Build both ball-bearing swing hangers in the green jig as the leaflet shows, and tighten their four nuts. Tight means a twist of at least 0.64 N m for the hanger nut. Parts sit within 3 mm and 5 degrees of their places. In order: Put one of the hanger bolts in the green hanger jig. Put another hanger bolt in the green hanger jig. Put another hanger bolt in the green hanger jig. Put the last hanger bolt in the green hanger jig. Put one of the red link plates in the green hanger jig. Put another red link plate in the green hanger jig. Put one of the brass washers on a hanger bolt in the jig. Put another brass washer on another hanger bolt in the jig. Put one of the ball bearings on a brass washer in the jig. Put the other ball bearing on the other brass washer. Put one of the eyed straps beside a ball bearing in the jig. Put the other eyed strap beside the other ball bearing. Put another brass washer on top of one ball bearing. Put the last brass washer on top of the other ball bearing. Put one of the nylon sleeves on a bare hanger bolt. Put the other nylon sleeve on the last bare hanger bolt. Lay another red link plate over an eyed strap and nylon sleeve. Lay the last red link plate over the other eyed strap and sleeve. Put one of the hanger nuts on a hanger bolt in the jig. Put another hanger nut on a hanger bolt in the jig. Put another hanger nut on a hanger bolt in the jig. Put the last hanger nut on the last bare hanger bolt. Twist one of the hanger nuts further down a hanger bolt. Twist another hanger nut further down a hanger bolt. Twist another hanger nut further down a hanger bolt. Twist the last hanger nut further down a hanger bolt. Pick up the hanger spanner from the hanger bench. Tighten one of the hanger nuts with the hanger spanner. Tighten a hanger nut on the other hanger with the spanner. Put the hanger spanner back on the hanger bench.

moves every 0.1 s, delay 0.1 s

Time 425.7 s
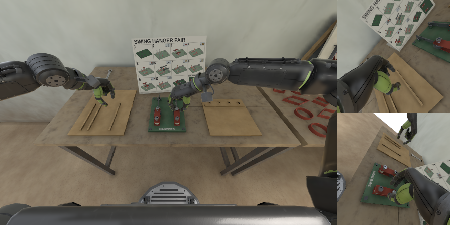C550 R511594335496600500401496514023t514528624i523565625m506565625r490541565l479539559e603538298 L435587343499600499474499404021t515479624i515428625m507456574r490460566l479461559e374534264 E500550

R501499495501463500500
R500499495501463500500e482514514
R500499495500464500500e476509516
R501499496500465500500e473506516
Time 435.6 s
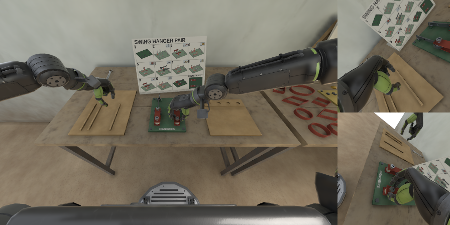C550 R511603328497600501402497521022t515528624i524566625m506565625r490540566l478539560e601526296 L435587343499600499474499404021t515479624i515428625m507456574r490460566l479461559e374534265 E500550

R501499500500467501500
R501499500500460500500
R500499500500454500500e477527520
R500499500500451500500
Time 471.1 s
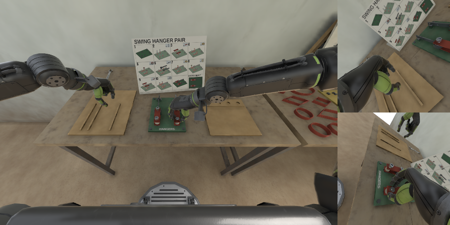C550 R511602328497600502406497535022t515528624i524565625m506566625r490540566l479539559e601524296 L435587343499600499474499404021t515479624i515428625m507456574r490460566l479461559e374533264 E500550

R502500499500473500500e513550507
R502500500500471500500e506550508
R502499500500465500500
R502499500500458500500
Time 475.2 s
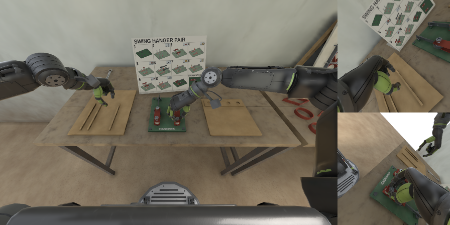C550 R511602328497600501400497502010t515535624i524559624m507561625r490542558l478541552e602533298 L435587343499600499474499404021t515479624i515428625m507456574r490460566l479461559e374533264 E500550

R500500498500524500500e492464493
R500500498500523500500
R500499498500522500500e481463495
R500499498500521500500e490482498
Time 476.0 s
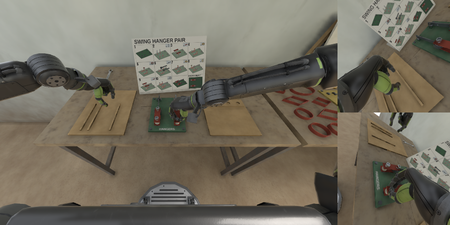C550 R511603328498600502423497563010t515535623i523559624m507562625r490542558l478541552e598522296 L435587343499600499474499404021t515479624i515428625m507456574r490460566l479461559e374533264 E500550

R499500499500541500500e481509516
R499500499500546500500
R499499499500548500500e458499521
R500499500500547500500
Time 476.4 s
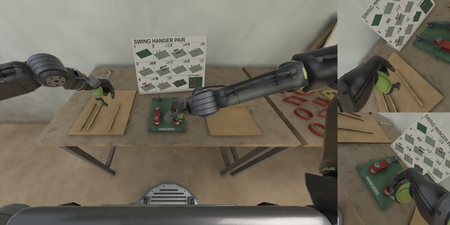C550 R510603328500600502481498598010t515535623i523559624m507562625r490542558l478541552e586523304 L435587343499600499474499404021t515479624i515428625m507456574r490460566l479461559e374533264 E500550

R500500500500547500500t502503499i500499500m499495498e452500516
R500500499500547499500
R500500500499547499500t502504499
R501500500499547500500m500497499e463510509
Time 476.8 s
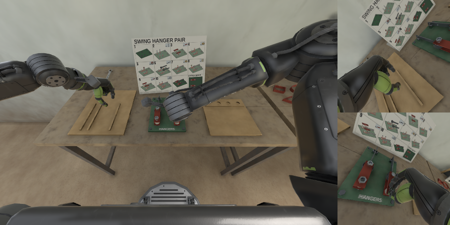C550 R510602328502600502540497591009t516535623i524558624m506561625r490542558l478541552e567525310 L435587343499600499474499404021t515479624i515428625m507456574r490460566l479461559e374533265 E500550

R501500499499544499500
R501500498499527499500
Rt500502500
R501500498499502500500m500497499
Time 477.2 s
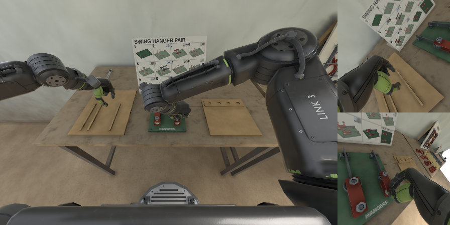C550 R510602328503600501580497561007t517537623i524558624m506560625r490542558l478541552e559527311 L435587343499600499474499404021t515479624i515428625m507456574r490460566l479461559e375533264 E500550

Rt499502500
R501501498i500499500
hold
Rt500501500m500499500
Rt500499500i500502500m500501500
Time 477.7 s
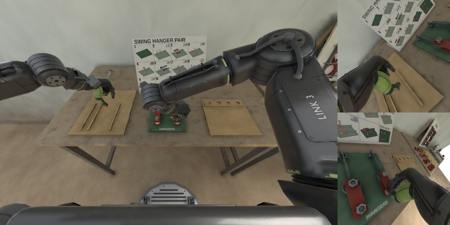C550 R510602329503600501580497560007t517537624i524558624m506560625r490542558l478541552e559527312 L435587343499600499474499404021t515479624i515428625m507456574r490460566l479461559e375533265 E500550

Rt500496500i500504500m500503500
Rt500495500i500505500m500505500
R501500498m500504500
Rm500502500
Rt499497500i500502500r500500502l500499503
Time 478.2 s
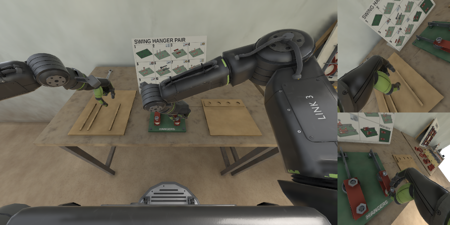C550 R510603328503600500580497560016t517532624i524562624m506565624r490542558l478541552e559528312 L435587343499600499474499404021t515479624i515428625m507456574r490460566l479461559e374533264 E500550

R501499498500497500500t499497501i500502501m500501501l500499504
R501499498500480500500t499497501i500503501r500499506l500499503
R502499499500462500500e523488494
R502498498500454500500t499499500r500499505l500500502
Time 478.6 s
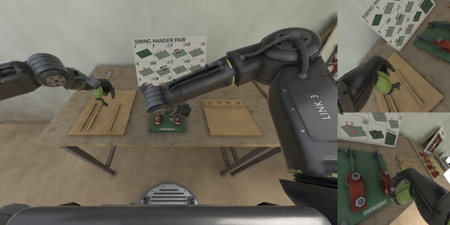C550 R510603328503600501559497581022t516529625i524565625m506566625r490541563l478540556e564525310 L435587343500600499474499404021t515479624i515428625m507456574r490460566l479461559e375533264 E500550

R502498497500452500500r500500502
R502499498500453501500r500500502e546497488
R502499498500453501500l501500502
R502499498500452500500
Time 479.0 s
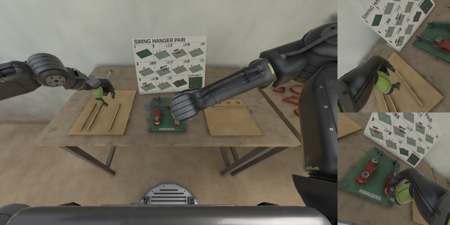C550 R510603328501600502491498600022t515528624i524565625m506566625r490541566l478540558e583524305 L435587343500600499474499404021t515479624i515428625m507456574r490460566l479461559e374533264 E500550

R502499499500453501500e543504480
R502499500500456501500l500499501
R502499500500458501500
R502499500500465501500e509485487
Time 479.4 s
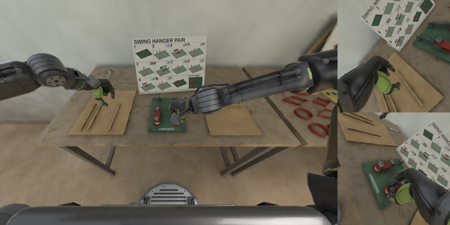C550 R510603327499600502426498567022t515528624i524565625m506566625r490541566l479539559e598524298 L435587343499600499474499404021t515479624i515428625m507456574r490460566l479461559e374533264 E500550

R502498500500474501500
R501498500500479501500
R501499501500480501500e500498499
R501499501500479500500e511521503
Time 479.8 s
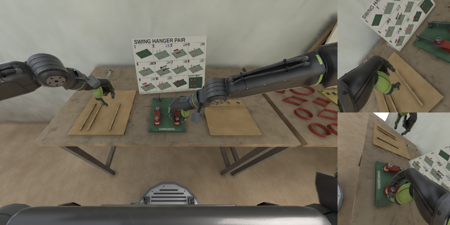C550 R511603328497600502408497539022t515528624i524565625m506566625r490541566l478539559e598518295 L435587343500600499474499404021t515479624i515428625m507456574r490460566l479461559e374533265 E500550

R501499500500476500500e519544506
R503500499500473500500e516553507
R503499500500471500500e510552507
R502499500500466500500e497545511
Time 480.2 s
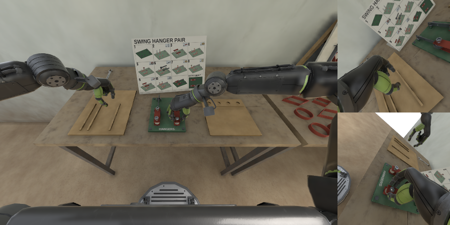C550 R511602328497600500400497505022t515528624i524565625m506566625r490541566l478539559e603538298 L435587343499600499474499404021t515479624i515428625m507456574r490460566l479461559e374533264 E500550

R501499500501458500500
R500500500501454500500
R500500501500452500500
R500499501500452500500e458508522
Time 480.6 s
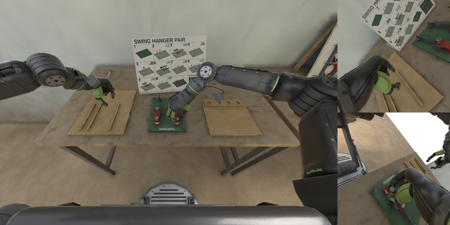C550 R511602328496600498418496443022t515528624i524565625m506566625r490541566l478539559e594550306 L435587343499600499474499404021t515479624i515428625m507456574r490460566l479461559e374533264 E500550

R500499500500452500500
R500499500501452499500e453497517
R501500500501452499500e453492514
R501499501501453499500
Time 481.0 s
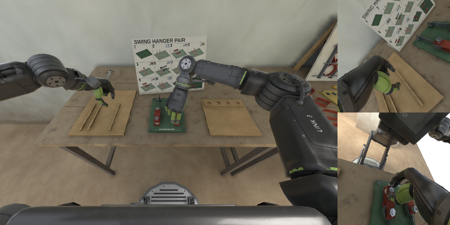C550 R511603328496600496477495403022t515528624i524565625m506566625r490541566l478539559e575550313 L435588342499600499474499404021t515479624i515428625m507456574r490460566l479461559e374534264 E500550

R500500501501453499500e457492507
R500500501501466498500
R501499500502486498500
R502499500501497499500
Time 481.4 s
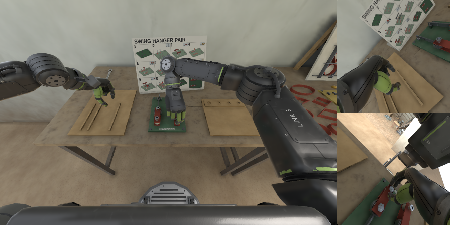C550 R511602329499600495524495403022t515528624i524565625m506566625r490541566l478539559e563548315 L435587342499600499474499404021t515479624i515428625m507456574r490460566l479461559e375533264 E500550

hold
hold
R501499499501505500500e502496500
R501499498501510500500
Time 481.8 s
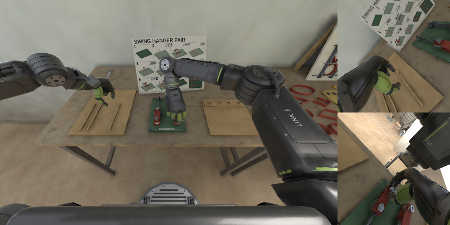C550 R511602329499600495522495402022t515528624i524565625m506566625r490541566l478539559e563547315 L435587342499600499474499404021t515479624i515428625m507456574r490460566l479461559e374533264 E500550

R501499498500516500500
R502499499500519500500
R502499499500520500500
R501499499500519501500
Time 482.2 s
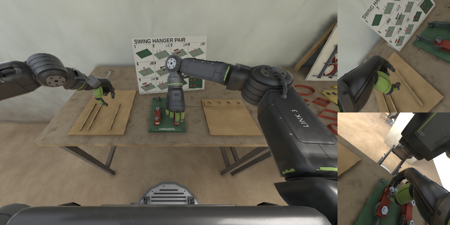C550 R511602329499600496495496400022t515528624i524565625m506566625r490541566l478539559e569548314 L435587342499600499474499404021t515479624i515428625m507456574r490460566l479461559e374533264 E500550

R501499499500514501500e513498497
R501499498500510500500t500505500i500495500m500495500
R501499499
Ri500495500m500495500
